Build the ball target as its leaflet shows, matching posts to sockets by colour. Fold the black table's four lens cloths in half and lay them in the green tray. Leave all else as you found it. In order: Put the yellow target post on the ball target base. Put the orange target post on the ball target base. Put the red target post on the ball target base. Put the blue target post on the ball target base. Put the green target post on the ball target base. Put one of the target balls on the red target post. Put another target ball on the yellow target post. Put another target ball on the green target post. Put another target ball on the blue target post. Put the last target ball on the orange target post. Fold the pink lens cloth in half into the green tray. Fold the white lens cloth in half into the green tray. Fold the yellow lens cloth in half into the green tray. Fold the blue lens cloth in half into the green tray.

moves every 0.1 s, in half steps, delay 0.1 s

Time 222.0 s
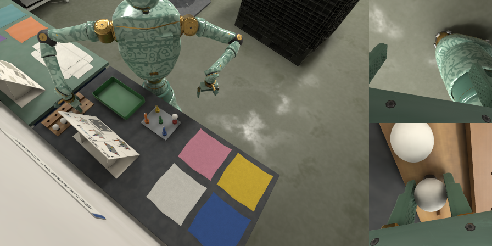C562 R332803433500600500419500558035e319701487 L551787460500600501402500483110e590720519

R514416502500500500500e493490550
R533424508500492500500e497496542
R554442514500486500500
R576460519500480500500
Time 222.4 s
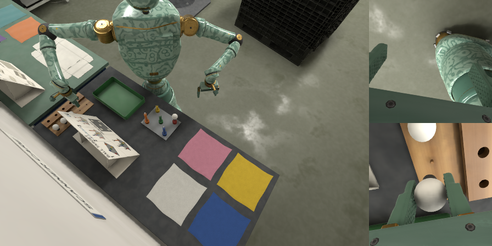C562 R337785435500600500417500555035e318698498 L551787460500600501402500483110e590720519

R592470520500476500500
R598478519502476498500
R599480515502476498500
R599484503500478498500
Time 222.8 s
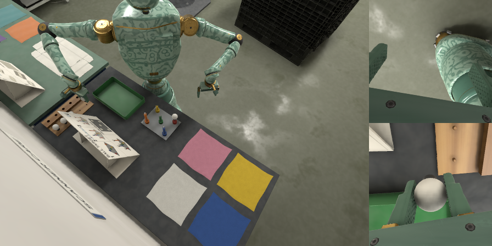C562 R355779438499600500409500541035e318698493 L551787460500600501402500483110e590720519

R599486491500480500500
R599488481500482500500
R598488475500484498500
R599490471500484498500e539514395
